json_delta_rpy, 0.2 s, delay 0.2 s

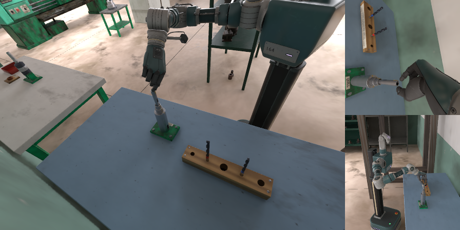R 598 -186 1067, 43 -19 -88, 42 91 1, 8, tips 14 31 124, 16 62 126, 6 46 63, -10 43 56, -22 41 51. Base. Camera 788 265 1431, -32 -58 -75, -79 60 -13

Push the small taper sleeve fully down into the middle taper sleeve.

{"arm": {"position": {"x": -0.7, "y": -1.6, "z": 0.5}, "grip": 0.12, "thumb": {"thumb_x": 0.8, "thumb_y": -1.2, "thumb_z": 0.0}, "index": {"index_x": -0.5, "index_y": 0.9, "index_z": 0.0}, "middle": {"middle_x": 0.0, "middle_y": -0.5, "middle_z": 2.5}, "ring": {"ring_x": 0.0, "ring_y": -0.3, "ring_z": 4.2}, "little": {"little_x": -0.1, "little_y": -0.3, "little_z": 3.2}}}
